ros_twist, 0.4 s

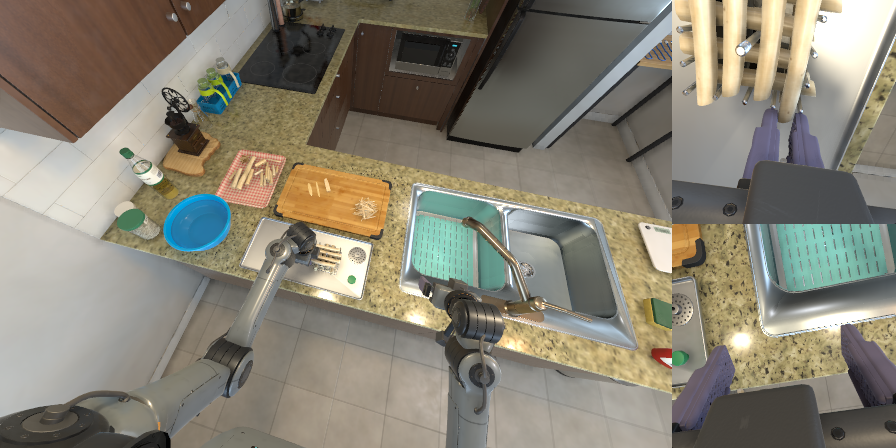R 428 -231 1161, 50 0 -87, 0 -100 0, 94. L 463 188 979, 0 0 -100, -100 1 0, 13. Base. Head 15 63. Camera 221 16 1814, 44 12 -89, 26 -97 0

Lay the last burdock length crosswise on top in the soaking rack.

right_twist: {linear: {x: 0.000, y: 0.000, z: 0.000}, angular: {x: 0.00, y: 0.00, z: 0.00}}
right_gripper: {position: 0.094}
left_twist: {linear: {x: 0.000, y: 0.001, z: -0.001}, angular: {x: 0.00, y: 0.00, z: 0.00}}
left_gripper: {position: 0.018}
cmd_vel: {linear: {x: 0.000, y: 0.000}, angular: {z: 0.000}}
head: {pan: 0.00, tilt: 0.00}
